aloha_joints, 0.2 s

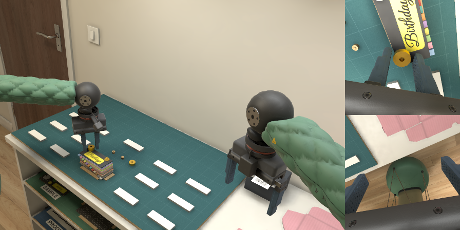R joints 107 39 -84 113 -71 100 -104, 651 -85 1090, 0 0 -100, 0 -100 0, 110. L joints -21 97 20 123 94 -86 105, 567 527 884, 0 0 -100, -94 33 0, 33. Torso joints 524. Camera 144 -369 1606, 58 64 -51, 77 -64 6
[-0.371, 1.684, 0.358, 2.139, 1.649, -1.499, 1.838, 0.30, 1.871, 0.685, -1.472, 1.977, -1.244, 1.737, -1.811, 1.00, 0.524]

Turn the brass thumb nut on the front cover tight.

[-0.366, 1.688, 0.350, 2.138, 1.652, -1.493, 2.305, 0.30, 1.870, 0.686, -1.473, 1.978, -1.246, 1.736, -1.811, 1.00, 0.525]
